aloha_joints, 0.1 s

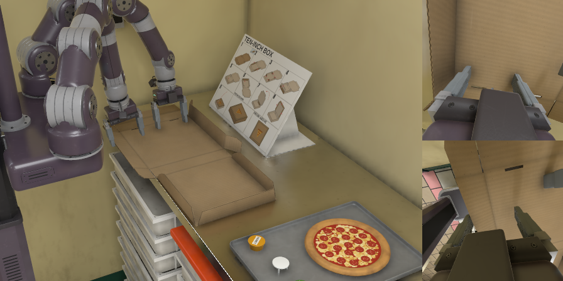R joints -59 48 12 103 -24 13 -9, 291 154 920, 13 4 -99, 99 0 13, 94. L joints 8 41 35 78 24 30 -119, 472 205 908, 1 -20 -98, -100 -2 0, 93. Torso joints 806. Base. Camera -162 -1365 1788, 39 78 -49, 89 -45 0
[0.146, 0.716, 0.609, 1.364, 0.422, 0.516, -2.071, 0.99, -1.026, 0.834, 0.201, 1.790, -0.416, 0.229, -0.148, 1.00, 0.806, 0.000, 0.000, 0.000]

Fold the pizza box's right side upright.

[0.147, 0.733, 0.614, 1.355, 0.426, 0.518, -2.083, 1.00, -0.984, 0.834, 0.138, 1.795, -0.259, 0.277, -0.342, 1.00, 0.806, 0.000, 0.000, 0.000]
